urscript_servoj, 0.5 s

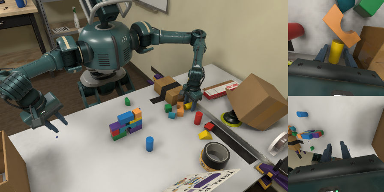R joints 97 65 -73 85 110 -109 17, 449 -361 239, -5 31 -95, 16 -93 -32, 28. L joints 90 61 -103 107 86 -78 -48, 434 289 17, 0 0 -100, -100 8 0, 50. Torso joints 259. Base. Camera 999 -353 744, -67 41 -63, 52 85 0
servoj([1.6867, 1.1413, -1.2718, 1.4853, 1.9199, -1.8992, 0.3020]) # right
rq_move(190) # right
servoj([1.5739, 1.0565, -1.7971, 1.8699, 1.5069, -1.3573, -0.8343]) # left
rq_move(139) # left
set_torso([0.259])
set_base([0.000, 0.000, 0.0000])

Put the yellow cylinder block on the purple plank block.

rq_move(139) # right
rq_move(255) # left
